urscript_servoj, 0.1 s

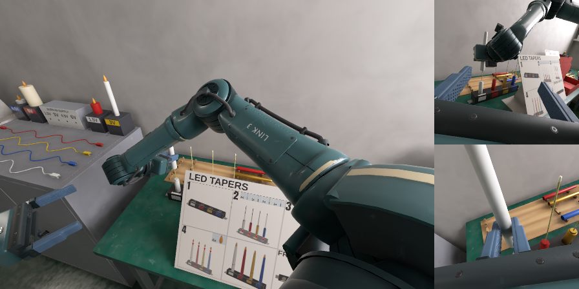R joints 98 11 -131 76 -120 98 135, 590 -250 218, 37 -83 -42, -92 -40 0, 17. L joints 79 37 -111 74 22 61 -128, 511 41 260, -5 -100 7, -100 5 -5, 110. Torso joints 417. Base. Head -39 34. Camera 98 -56 613, 64 -52 -56, -63 -78 0
servoj([1.7158, 0.1855, -2.2904, 1.3215, -2.0992, 1.7135, 2.3619]) # right
rq_move(215) # right
servoj([1.3860, 0.6412, -1.9300, 1.2922, 0.3821, 1.0623, -2.2427]) # left
rq_move(0) # left
set_torso([0.417])
set_base([0.000, 0.000, 0.0000])
set_head([-0.6839, 0.6000])

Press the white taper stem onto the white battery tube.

servoj([1.6327, 0.1663, -2.2977, 1.2622, -2.1377, 1.6855, 2.3875]) # right
rq_move(255) # right
servoj([1.3870, 0.6409, -1.9319, 1.2923, 0.3841, 1.0629, -2.2440]) # left
set_base([0.000, 0.000, 0.0003])
